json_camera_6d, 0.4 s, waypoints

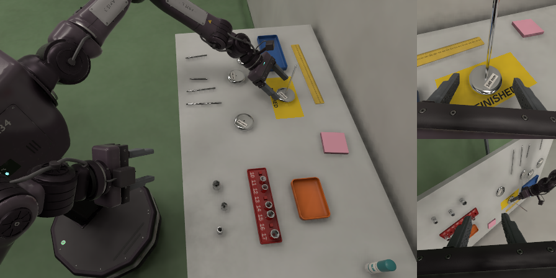R -134 58 589, 51 -9 85, 0 -99 -11, 50. L 255 -187 957, 75 58 31, -42 78 -45, 90. Camera 1623, -1 -51 -86
{"right": {"position": [-0.134, 0.058, 0.589], "rotation": [-0.859, -0.060, 0.508, 0.004, -0.994, -0.112], "gripper": 0.050}, "left": {"position": [0.255, -0.187, 0.957], "rotation": [0.507, -0.208, -0.837, -0.425, 0.785, -0.452], "gripper": 0.090}}

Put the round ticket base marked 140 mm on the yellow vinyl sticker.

{"right": {"position": [-0.135, 0.058, 0.589], "rotation": [-0.858, -0.060, 0.509, 0.003, -0.994, -0.112], "gripper": 0.050}, "left": {"position": [0.202, -0.236, 0.920], "rotation": [0.507, -0.208, -0.836, -0.426, 0.783, -0.453], "gripper": 0.090}}
